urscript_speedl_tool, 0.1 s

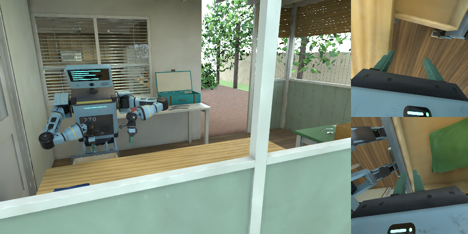R -680 733 1743, -1 99 11, 32 11 -94, 19. L -366 674 1716, -7 99 -14, -32 11 94, 80. Base. Camera 1547, 0 26 96, 100 2 0

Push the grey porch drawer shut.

speedl(in_tool([0.004, -0.032, 0.009, 0.06, 0.01, 0.00]), a=5) # right
rq_move(211) # right
speedl(in_tool([0.000, 0.000, 0.000, 0.00, 0.00, 0.00]), a=5) # left
rq_move(70) # left
set_base([0.000, 0.000, 0.00])
